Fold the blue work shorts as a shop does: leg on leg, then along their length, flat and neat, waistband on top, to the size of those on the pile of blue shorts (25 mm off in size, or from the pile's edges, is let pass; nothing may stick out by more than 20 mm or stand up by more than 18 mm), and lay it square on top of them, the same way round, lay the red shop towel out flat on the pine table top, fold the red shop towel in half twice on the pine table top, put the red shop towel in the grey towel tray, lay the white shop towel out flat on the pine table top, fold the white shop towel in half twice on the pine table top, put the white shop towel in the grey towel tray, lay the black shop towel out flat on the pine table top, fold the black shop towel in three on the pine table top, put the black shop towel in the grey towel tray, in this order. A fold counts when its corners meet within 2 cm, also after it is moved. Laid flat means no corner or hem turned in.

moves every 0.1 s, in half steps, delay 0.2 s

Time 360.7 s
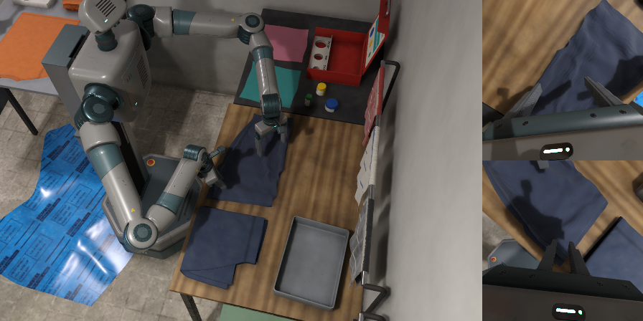C557 R481893474528595510532500405030e422831393 L532892521504600494414501449111e509802605

R490510498498526514500 L502502581503536501500
R490512498499526512500 L502504581504538500500
R492514497499526512500 L502508581504538500500
R493516499499526512503 L502512581505538502500
R494516496500526513500 L502514581504536500500e488498553
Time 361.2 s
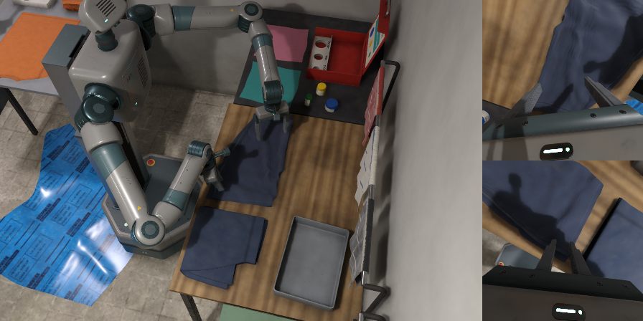C557 R479895474521598504512501401033e426834396 L533893538502600495403501474111e508801620

R493516499500526513500 L501518580504536500500e487498551
R495518498499526512500 L501520580504536500500e486498549
R493520499499526512503 L501522580504536500500
R496520497499526512500 L501524580504536500500
R496520500499524512500 L502526577504536500500
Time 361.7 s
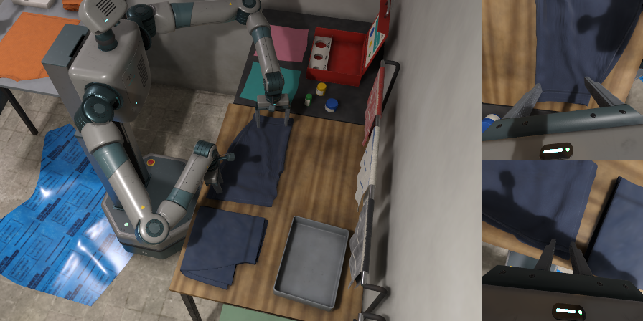C557 R478899473512599500493501400039e428837399 L534897554501600498400501500111e505801631

R497516499500520509500 L501524564503530501500
R498512501499516507500 L500520549503524501500
L499512530
hold
R497500499
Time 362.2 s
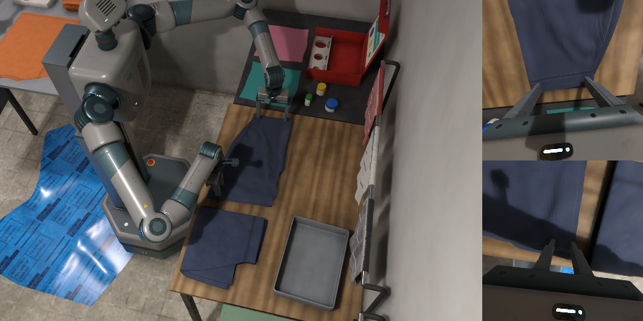C557 R478903473505600499479500402039e430839402 L534902567500600500402500521111e501802639

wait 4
L499498498
hold
hold
L497498499
hold
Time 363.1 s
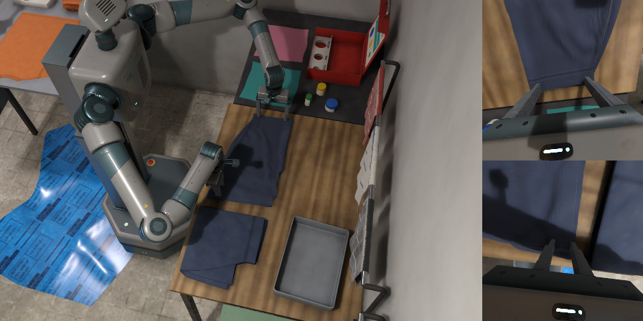C557 R478903473505600498479500402039e430839402 L534902567500600500402500521111e501803639

hold
L497502499
L498510501
L498518501
L498524501
L498526501
L498528501
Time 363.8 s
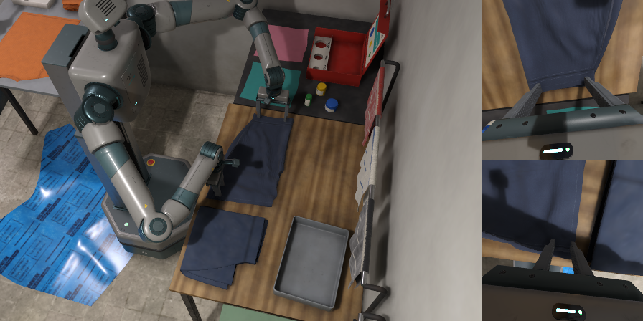C557 R478903473505600498479500402039e430839402 L534904567500600500402500521111e502804639

L498522501500500500497
L498516501500500500508
L498510501
hold
hold
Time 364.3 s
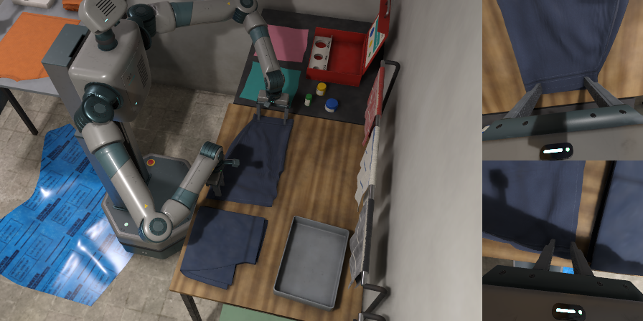C557 R478903473505600498479500402039e430839402 L534909567500600500402500521109e501807638

hold
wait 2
R490512503
R484524504
R483524502
hold
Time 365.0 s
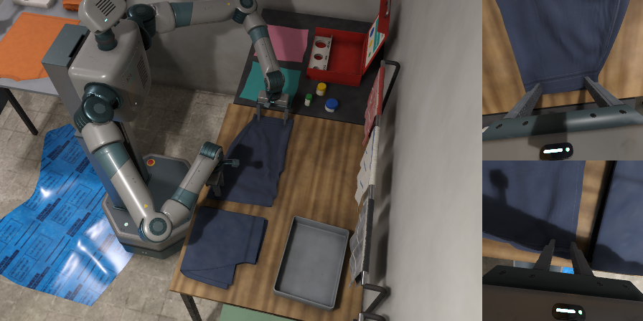C557 R476905473505600498479499402039e429840402 L534909567500600500402500521109e501807638

hold
hold
R498504501e504496500
R498508501
R500514500
R500514500
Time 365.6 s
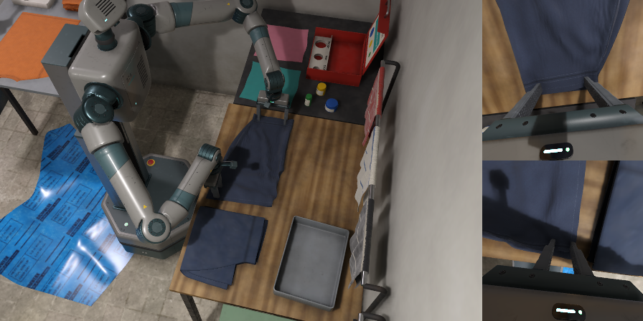C557 R476907473505600498479500402039e428841402 L534909567500600500402500521109e501807638

hold
hold
hold
hold
R498500501500500500493
hold
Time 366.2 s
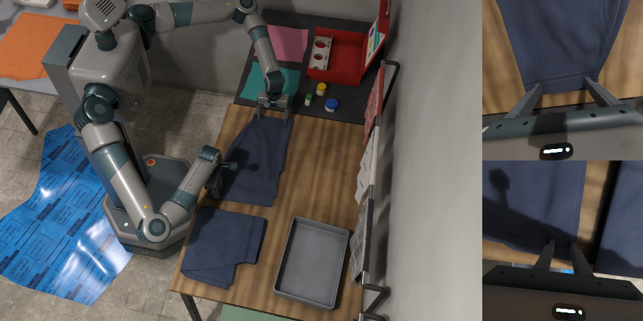C557 R476909473505600498479500402039e428841402 L534909567500600500402500521109e501807638

hold
hold
R498500501500500500495
hold
hold
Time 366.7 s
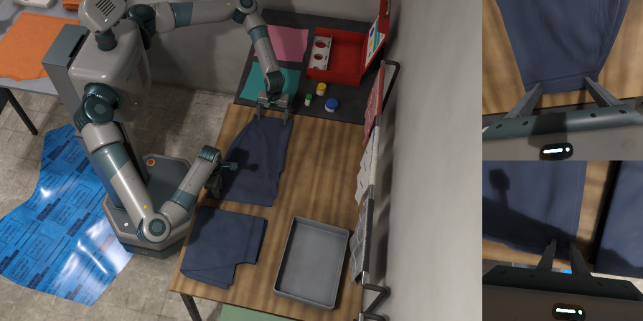C557 R476909473505600498479500402027e428841402 L534909567500600500402500521109e501807638

hold
R498500501500500500493
hold
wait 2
R500500500500500500495
hold
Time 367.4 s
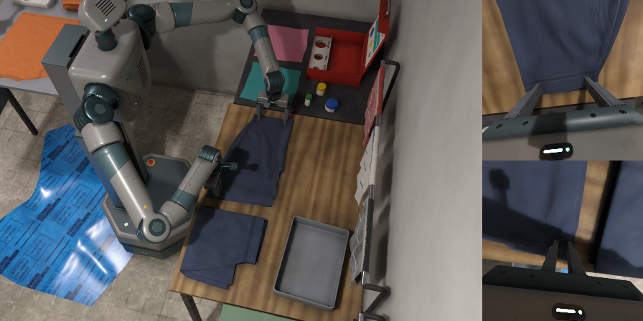C557 R476909473505600499479500402021e428841402 L534909567500600500402500521109e501807638

hold
hold
R498500501500500500494
hold
hold
hold
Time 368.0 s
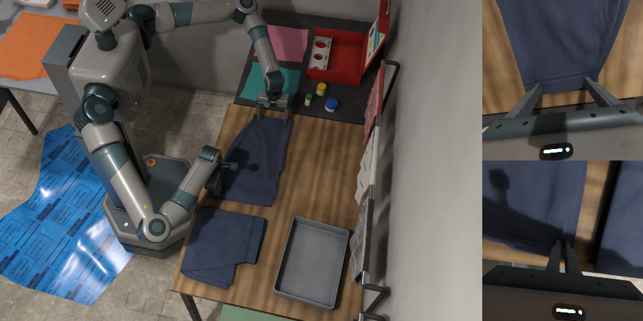C557 R476909473505600499479500402010e428841402 L534909567500600500402500521109e501807638

R498500501500500500497
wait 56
R500490500
R500476500
R503458501
R503444501500500500495
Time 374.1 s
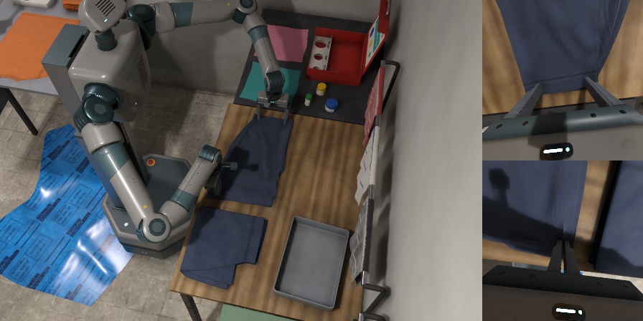C557 R476908473505600499479500402005e428841402 L534909567500600500402500521109e501807638

R505436502
R507432501499500498500
R512432501498500496500
R517434503499500494500
R525436501499500494500
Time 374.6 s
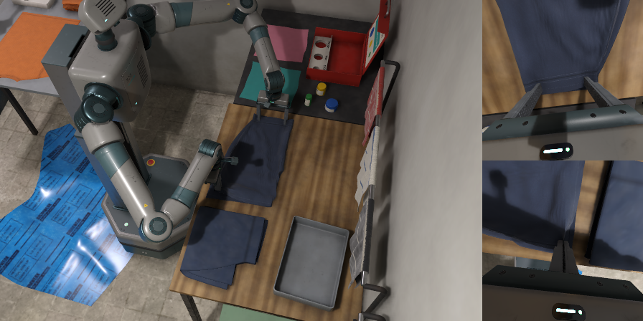C557 R477897473505600499479500402003e431836401 L534909567500600500402500521109e501807638

R530440501499500494500
R536442500497500495500
R538442501497500495500
R540442500497500495500
R538446501499500494500e528468506
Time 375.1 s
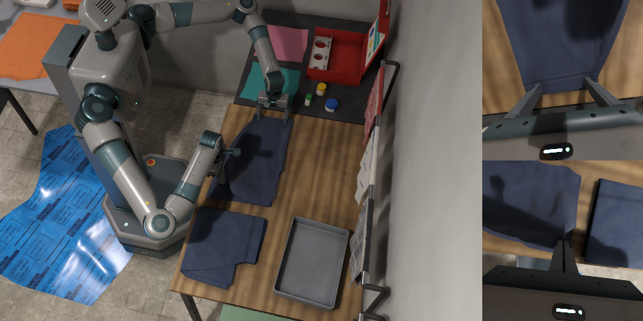C557 R483884473510600498479500402003e437830402 L534909567500600500402500521109e501807638

R532454502499500494500e523466502
R525464501e521464501
R513478500e513474500
hold
R500496500
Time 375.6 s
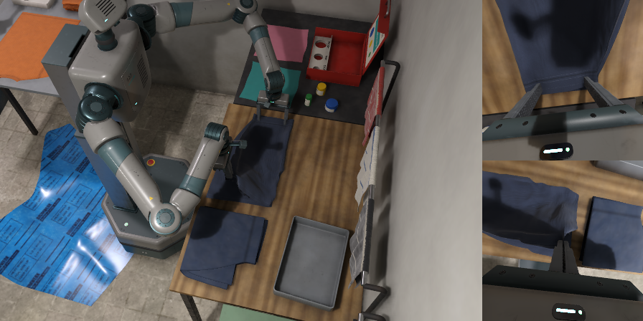C557 R490875473513599497479500402003e442823402 L534909567500600500402500521109e501807638

hold
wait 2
R506490504
R515482508
R529470513e531468514
R535462516e537452515 Le505498493
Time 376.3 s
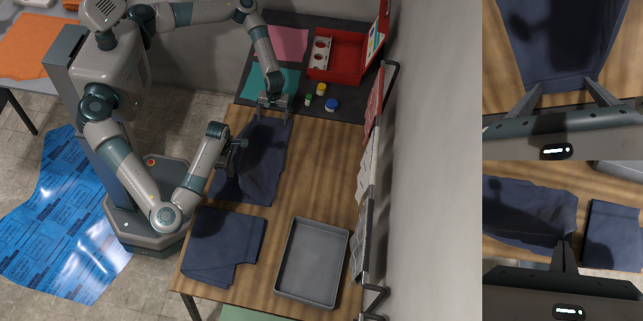C557 R491873474513599497479500402003e443822403 L534909567500600500402500521109e501807638

R540456518e540450518
R543452519
R543454519
R546454520
R544454521e537458526
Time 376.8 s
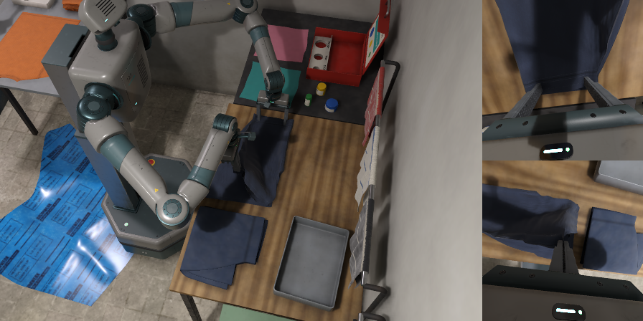C557 R499866477513599497479500402003e450814407 L534909567500600500402500521109e502806638

R546454520e537446524
R546454520499500498500e534446523
R546456520e535456530
R544456521
R543458519
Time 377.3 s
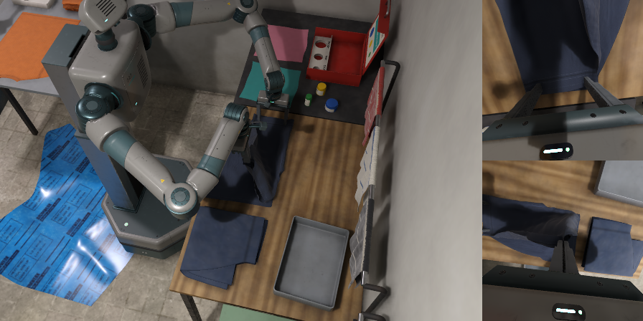C557 R509857481513599497479500402003e458805412 L534909567500600500402500521109e502806638

R537464517
R529472513
R515482508
R506490504
hold
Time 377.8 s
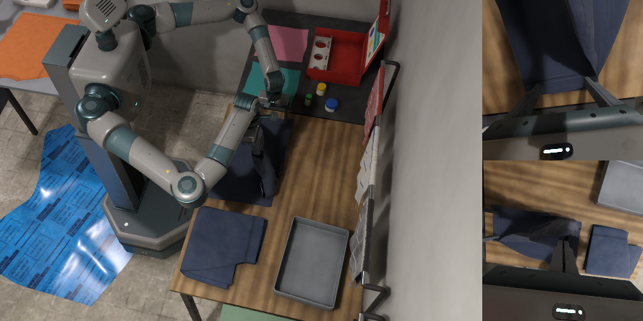C557 R517850485513599497479499402003e463800417 L534909567500600500402500521109e502806638

hold
hold
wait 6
R507498496
R517500494
R530502489
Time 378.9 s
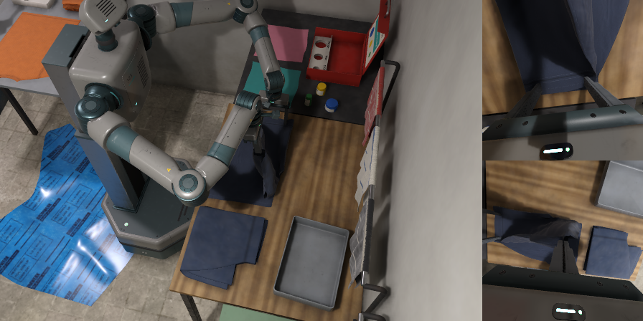C557 R518849485514599497479500402003e463800418 L534909567500600500402500521109e502806638

R536508487
R533516481
R522526478
R506534477
R495538476
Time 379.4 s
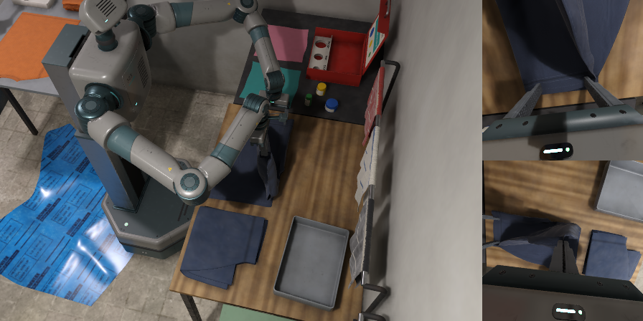C557 R524851482513599497479500402003e463801419 L534909567500600500402500521109e502806638

R484540477
R480540477499500498500
R472538480
R466534486500500496500
R462530490
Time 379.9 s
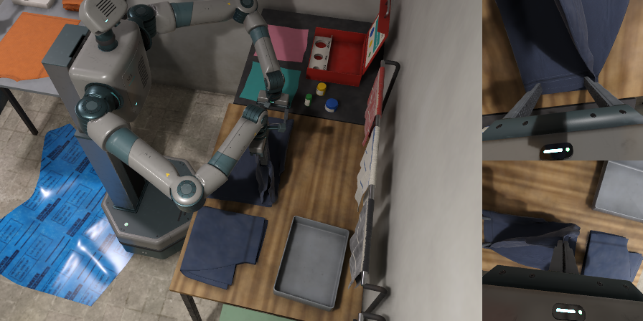C557 R522860477514599497479500402003e459806414 L534909567500600500402500521109e502806638

R458528492
R456526493499500498500
R457524494
R462520496
R470514497
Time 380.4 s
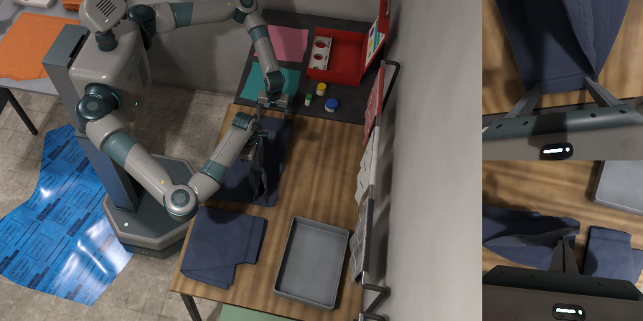C557 R514866475516599496479500402003e454810409 L534909567500600500402500521109e502806638

R482508500
hold
hold
hold
R497498499499500498500
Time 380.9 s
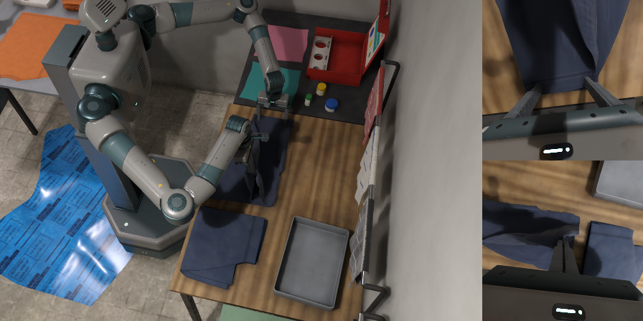C557 R510868475516599496479500402003e452812408 L534909567500600500402500521109e502806638

hold
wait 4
R491504500
R483510497e492500493
R471518496499500498500
R463522494
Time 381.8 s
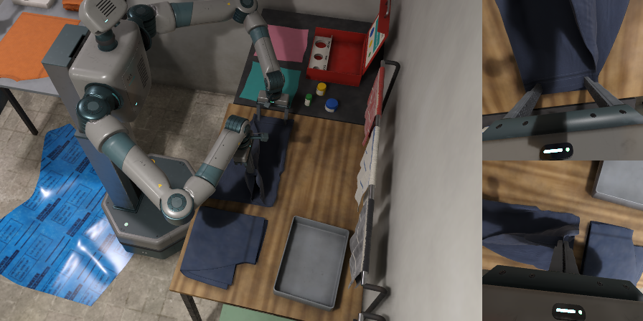C557 R510869475517598496479500402003e451812407 L534909567500600500402500521109e502806638

R457528494
R455528495501500497500
R458530496
R458530496
R458530496499500498500
